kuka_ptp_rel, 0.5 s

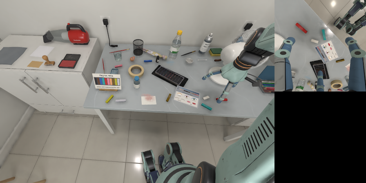R joints 40 9 109 9 53 -135, 322 -270 157, 0 0 -100, 0 100 0, 142, tips 0 -82 147, 71 41 147, -71 41 147. Torso joints 147. Base. Head -10 56. Camera 53 196 635, 55 -10 -83, -18 -98 0

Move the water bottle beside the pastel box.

PTP_REL {A1 0.12, A2 0.20, A3 -0.19, A4 0.07, A5 0.07, A6 -0.16}
SET_base({forward 103.0, left 64.5, turn_left -5.52})
